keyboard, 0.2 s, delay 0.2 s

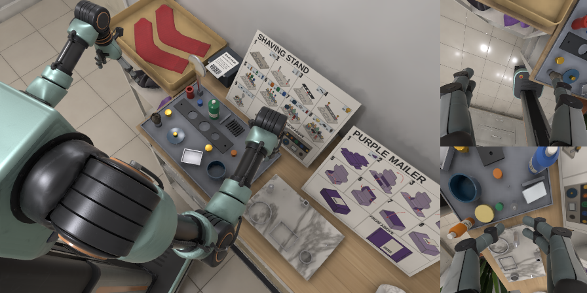R 122 900 367, 0 100 0, 88 1 48, 29, tips 0 -24 146, 12 23 147, -12 23 147. L -356 843 675, 0 100 0, 88 0 -47, 126, tips 0 75 145, 12 -74 147, -12 -74 147. Base. Camera 1032, 0 91 41, 100 0 0

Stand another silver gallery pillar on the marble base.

R> a1 f6 w2 q2
